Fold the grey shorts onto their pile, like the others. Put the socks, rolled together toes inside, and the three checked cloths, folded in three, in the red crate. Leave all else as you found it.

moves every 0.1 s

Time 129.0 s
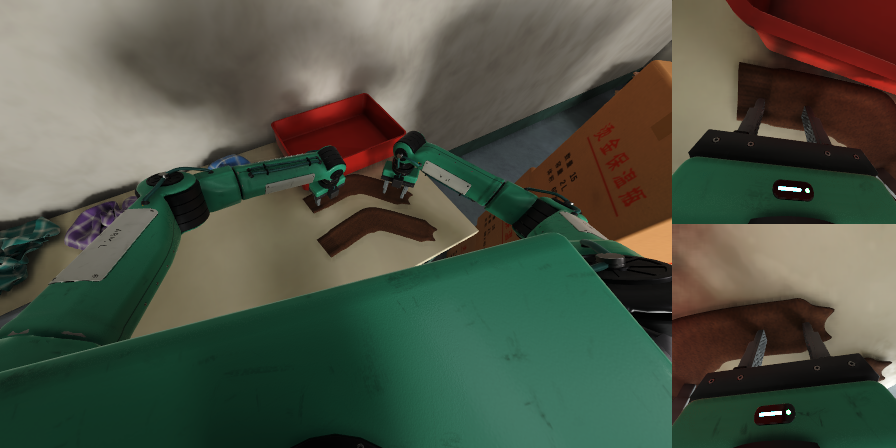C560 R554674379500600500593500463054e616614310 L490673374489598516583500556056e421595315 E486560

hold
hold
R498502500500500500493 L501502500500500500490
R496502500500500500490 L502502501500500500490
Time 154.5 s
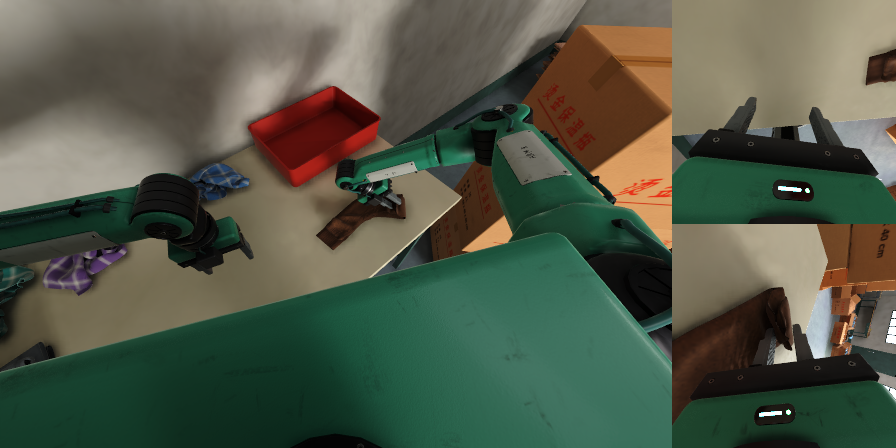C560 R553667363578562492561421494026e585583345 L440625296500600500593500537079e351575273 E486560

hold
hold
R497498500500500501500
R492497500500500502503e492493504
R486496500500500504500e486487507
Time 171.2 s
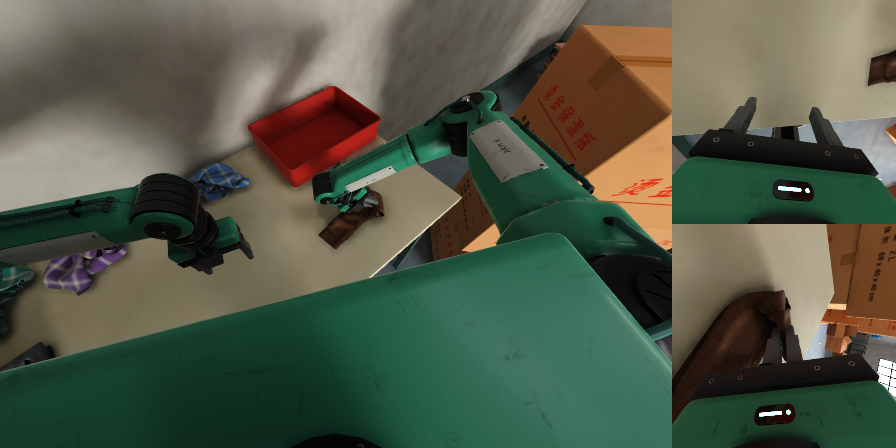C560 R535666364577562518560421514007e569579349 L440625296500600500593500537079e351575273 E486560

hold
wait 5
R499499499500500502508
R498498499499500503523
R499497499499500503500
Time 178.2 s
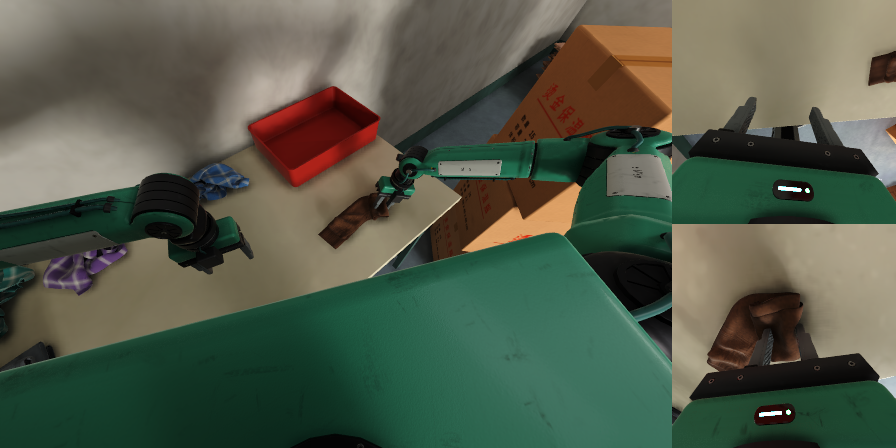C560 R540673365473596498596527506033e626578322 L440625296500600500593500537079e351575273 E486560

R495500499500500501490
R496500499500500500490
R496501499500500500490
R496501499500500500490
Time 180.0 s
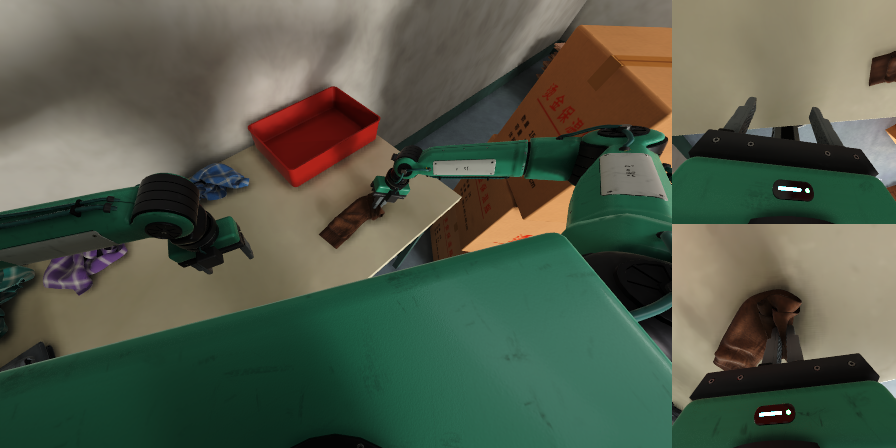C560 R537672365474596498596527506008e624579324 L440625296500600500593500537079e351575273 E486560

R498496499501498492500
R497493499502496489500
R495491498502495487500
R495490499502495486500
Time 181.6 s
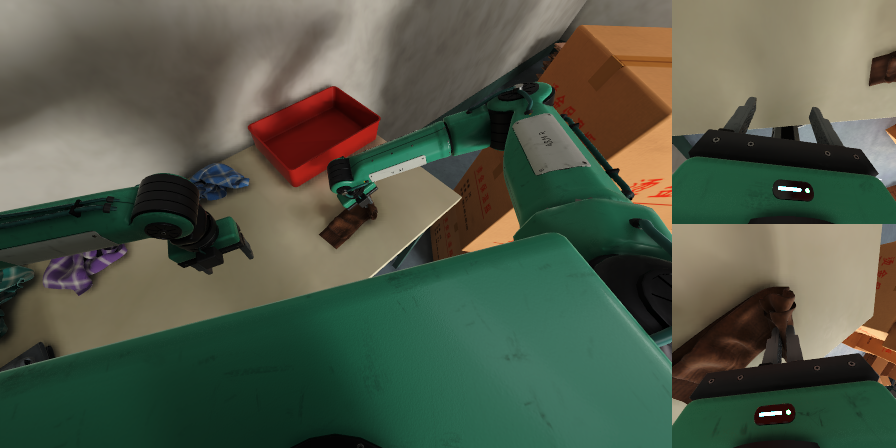C560 R528663362544587522579451537008e587574346 L440625296500600500593500537079e351575273 E486560

R494499494508493488500
R494500494508492488500
R494501493507492488500
R494502493507493488500
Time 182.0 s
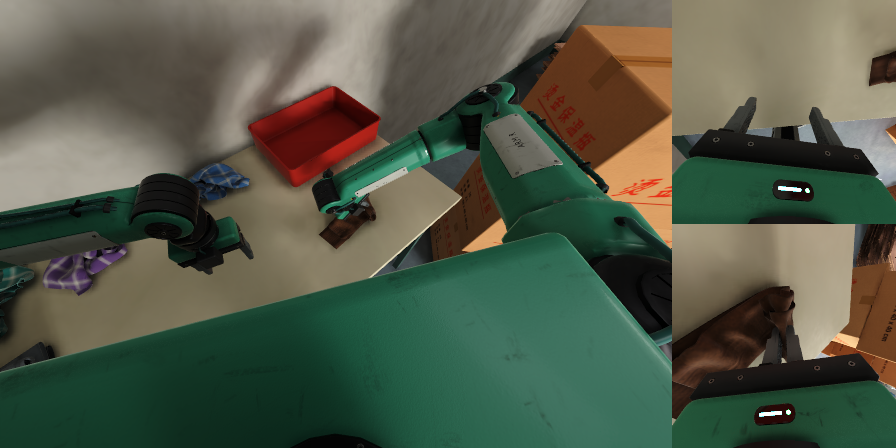C560 R525664359557573538562432539008e575575349 L440625296500600500593500537079e351575273 E486560

R495502493507493489500
R496502494506494491500
R497502495504496493500
R499501496503497496500
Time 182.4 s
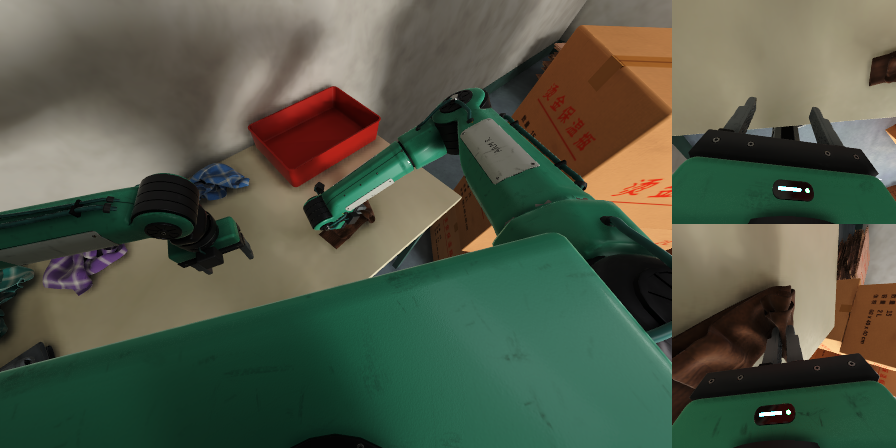C560 R523665357562563547550422538008e564578350 L440625296500600500593500537079e351575273 E486560

R500500498
hold
hold
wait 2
R501499500500500499500
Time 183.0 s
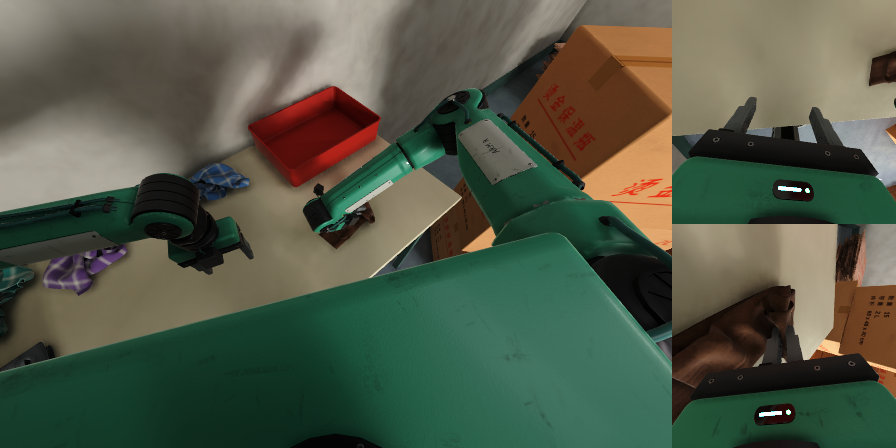C560 R523665357562562548549422538008e563579350 L440625296500600500593500537079e351575273 E486560

hold
hold
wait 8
R501499499500500500509
R500499498499500501500
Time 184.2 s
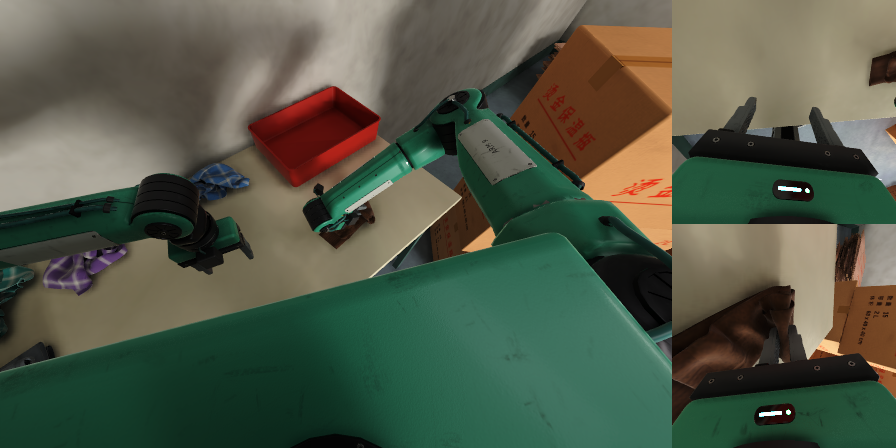C560 R523665357562562548549422538017e563579350 L440625296500600500593500537079e351575273 E486560

R499499497498500502520
R498498497498500503500
R498498497498500503500
hold
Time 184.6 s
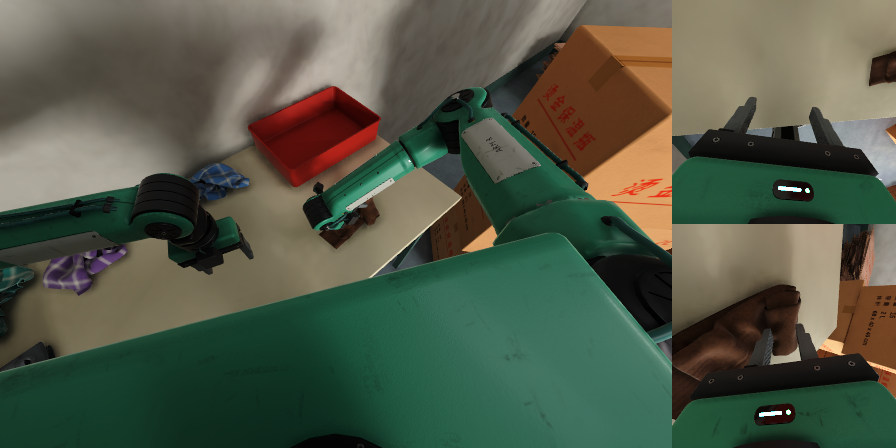C560 R522664357559566546552425541034e565578350 L440625296500600500593500537079e351575273 E486560

hold
hold
R498498497500500501500
R495497494499500502500
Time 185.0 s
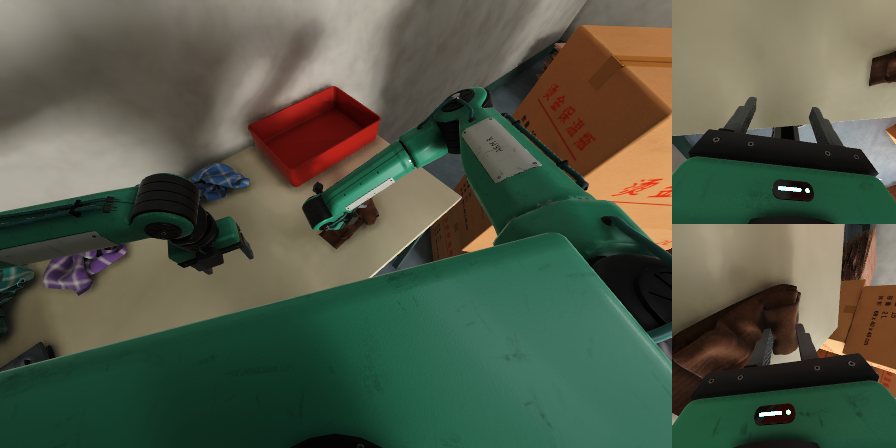C560 R521664356559567546553425541034e565578350 L440625296500600500593500537079e351575273 E486560

R489495490498500503500e493497501
R486493487497500504503
R487489488495500506500
R491487492493500508507
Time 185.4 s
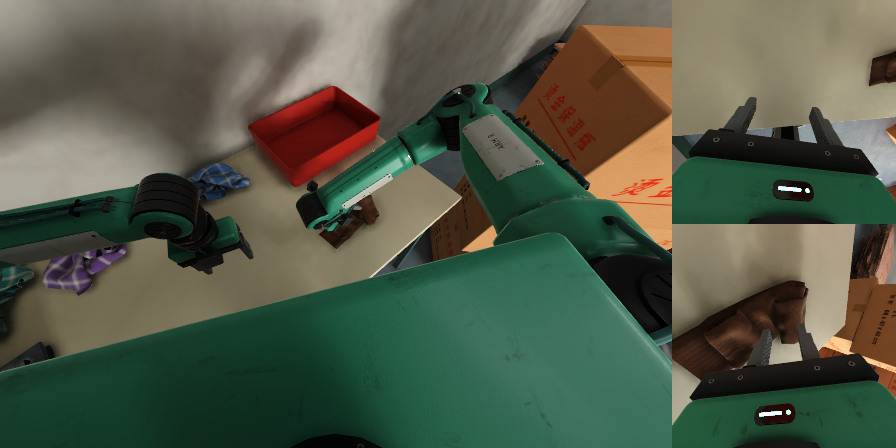C560 R516661351554573542558432545044e564576350 L440625296500600500593500537079e351575273 E486560

R497485497491500511500
R502484500490500513507
R505483502488500514500
R506484503488500515505
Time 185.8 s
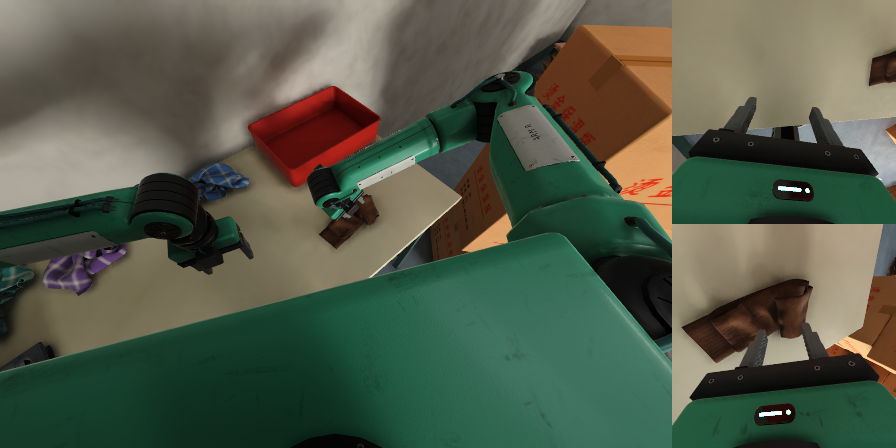C560 R516655352540586531568450553051e577571349 L440625296500600500593500537079e351575273 E486560

R507490505488500515500
R509496506488500514505
R512499508488500514500
R514500510488500515503
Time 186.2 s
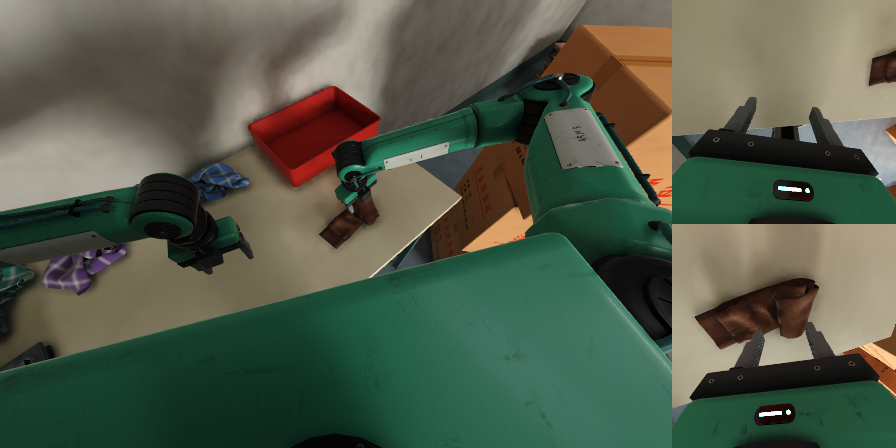C560 R520652355516598512577479560064e596569344 L440625296500600500593500537079e351575273 E486560

R516501512490501514500
R516501511491500511500
R511500508494500507500
R506499505496500505500
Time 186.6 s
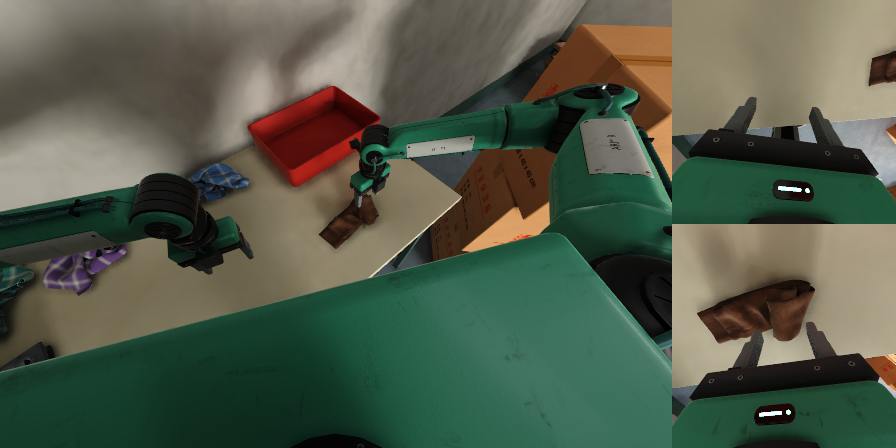C560 R525653359501600501579498561064e609569337 L440625296500600500593500537079e350575273 E486560

R503499501
hold
R500500499
hold
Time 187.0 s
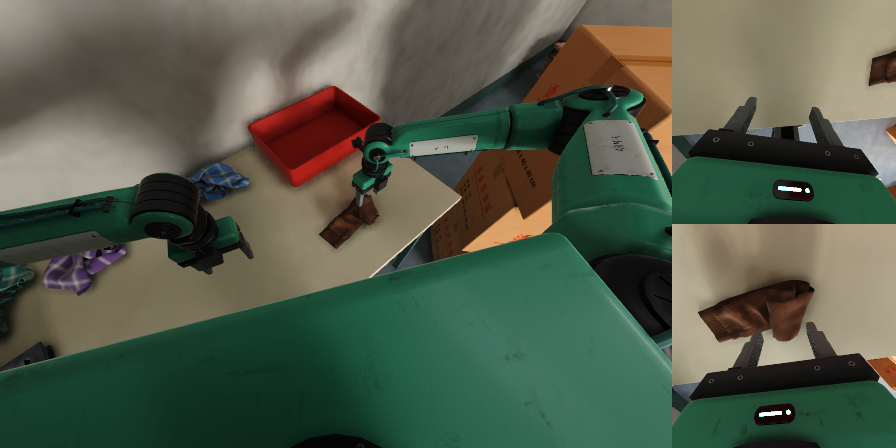C560 R526653360500600500579500561064e611569336 L440625296500600500593500537079e351575273 E486560

hold
R502501500499501501500
R505504501498502503500
R509508503496503506500
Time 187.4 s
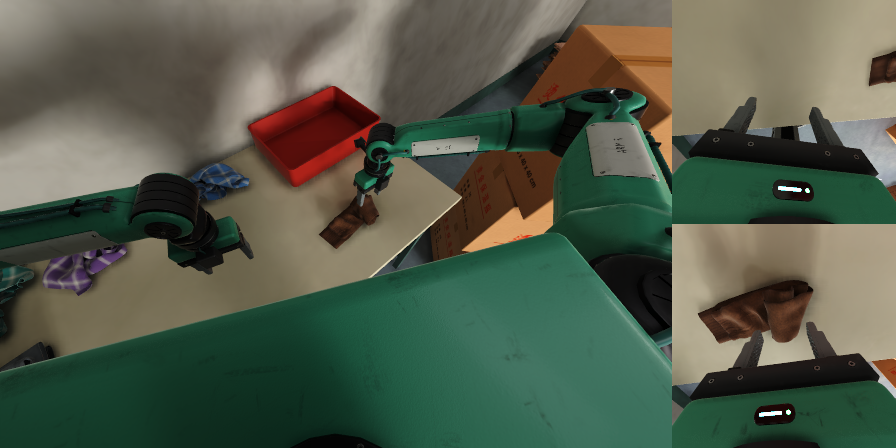C560 R528654360497600498580504560064e613570335 L440625296500600500593500537079e351575273 E486560

R511512503494504508500
R511516504493506509500
R507519502493506510500
R504521500495503508500e504510495
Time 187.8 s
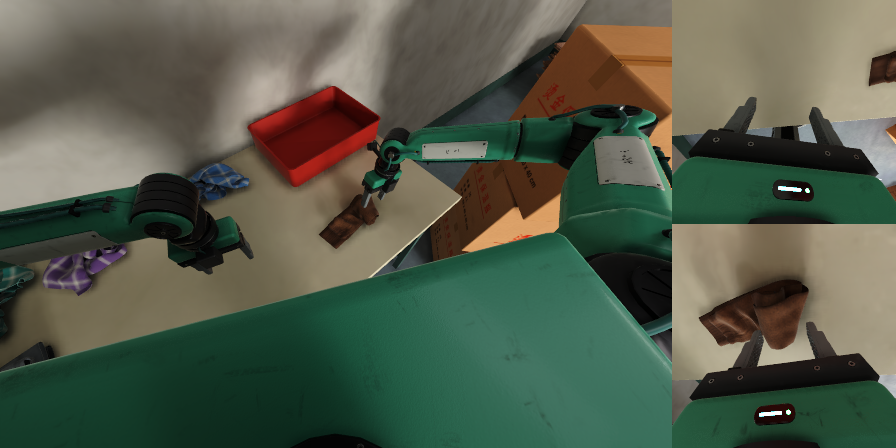C560 R531662362482598489583521552064e618574330 L440625296500600500593500537079e351574273 E486560

R501521499497501504500
R500521499
R499520499500500501500
R499514499500500501500
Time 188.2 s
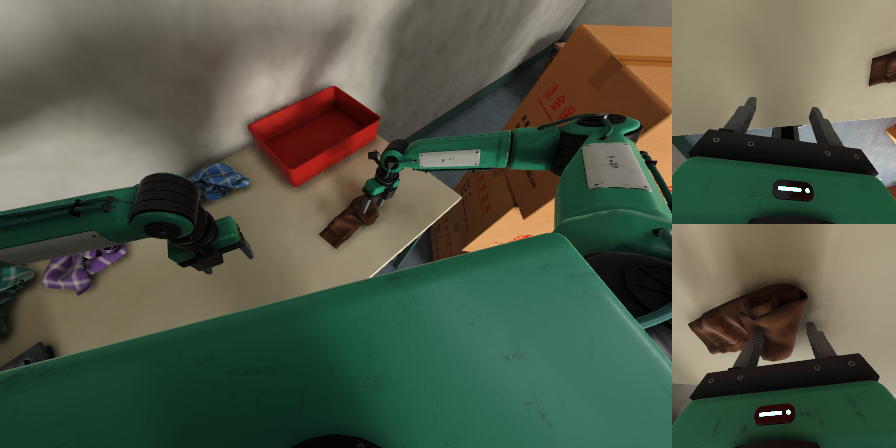C560 R531671362480597487582524552064e617578330 L440625296500600500593500537079e351574273 E486560

R500508499
R500504499
hold
hold
hold
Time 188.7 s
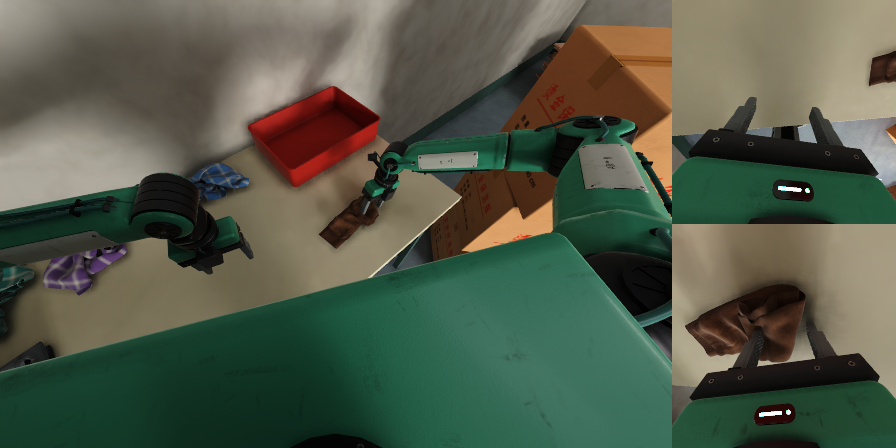C560 R531672362480597487582524552064e617579331 L440625296500600500593500537079e351575273 E486560

R499502498499500501491
R497502497499500501480
R496502495
R497500496500500501490
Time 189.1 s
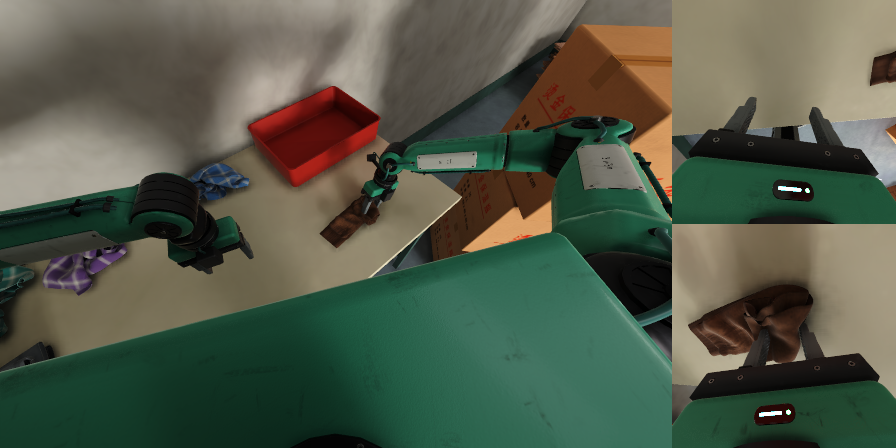C560 R530672361479597486582525551044e616579330 L440625296500600500593500537079e351575273 E486560

R497500496500500501490
R497501496500500500490
R496501496500500500490
R497502496500500500490
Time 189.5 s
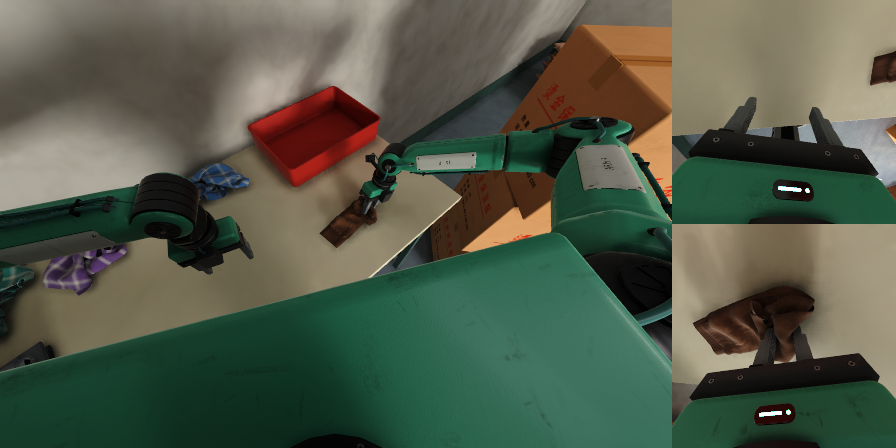C560 R528672361477596486582526551025e616580331 L440625296500600500593500537079e351575273 E486560

R497502496500500500490
R497502496499500500491
R496502495499500500491
R496503495500500500494
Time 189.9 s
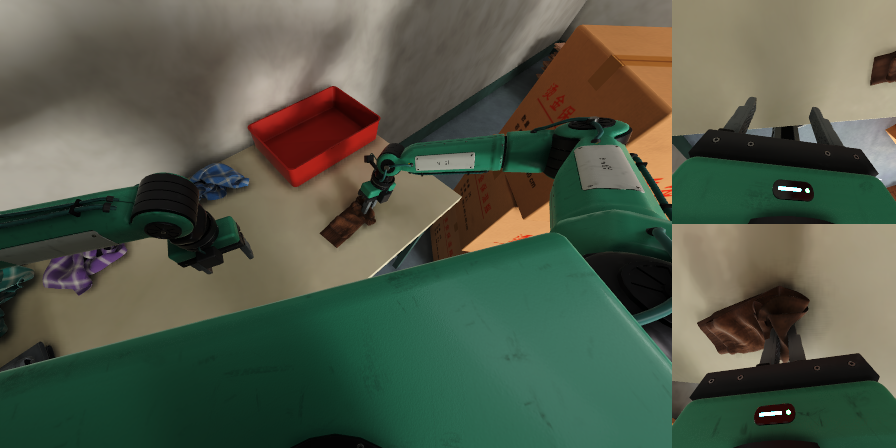C560 R527672360477596485582528551012e616580331 L440625296500600500593500537079e351575273 E486560

R498503496500500500494
R499502497500500500494
hold
hold
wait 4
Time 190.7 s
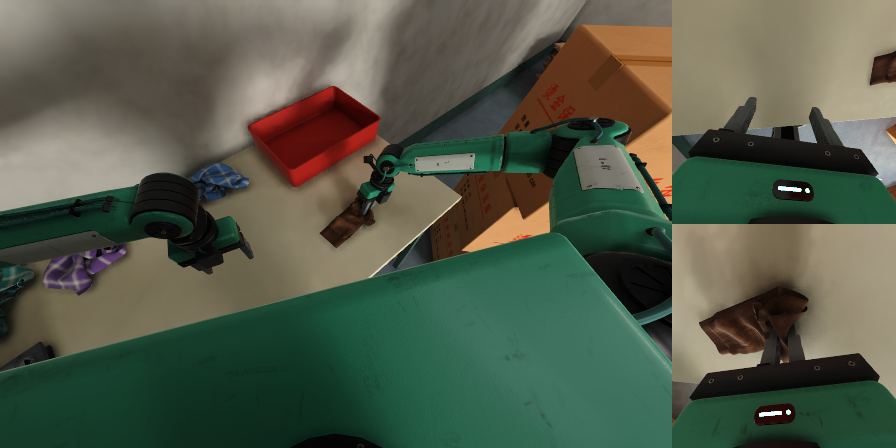C560 R526672359476596486582528551011e615580331 L440625296500600500593500537079e351575273 E486560

R500501498500499498500
R499500497502499496500
R498497497504498494500
R497493497506498491500
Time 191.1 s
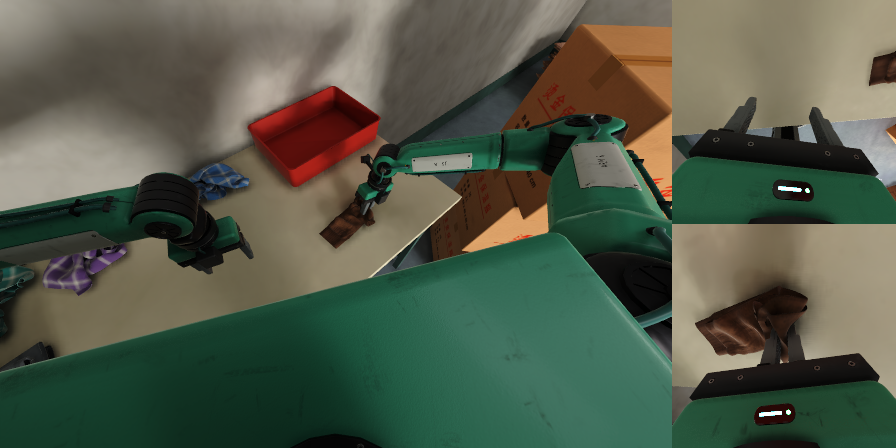C560 R526671359483598489582520553011e614579332 L440625296500600500593500537079e351575273 E486560

R496491496508498489500
R495490496509497487500e481490514
R496491495509497487500e478490515
R496491496510497487500
